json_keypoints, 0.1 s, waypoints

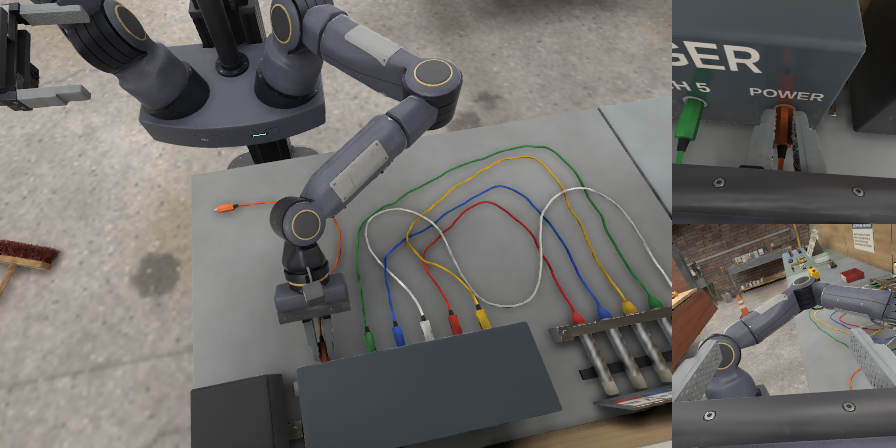R 317 -102 1196, -7 100 -7, 97 5 -22, 110. L 704 177 916, 78 7 -62, 8 -100 0, 14. Camera 737 206 1495, -40 3 -91, 11 99 -2
{"right": {"points": [325.1, -221.1, 1204.0, 253.6, -104.9, 1209.7, 380.4, -98.3, 1181.6]}, "left": {"points": [610.7, 168.9, 990.6, 705.5, 160.1, 915.6, 702.6, 193.6, 915.6]}}

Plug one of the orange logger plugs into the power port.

{"right": {"points": [327.1, -221.4, 1204.0, 255.7, -105.3, 1209.7, 382.5, -98.7, 1181.6]}, "left": {"points": [609.1, 168.6, 987.8, 705.4, 166.6, 915.6, 703.8, 186.5, 915.6]}}
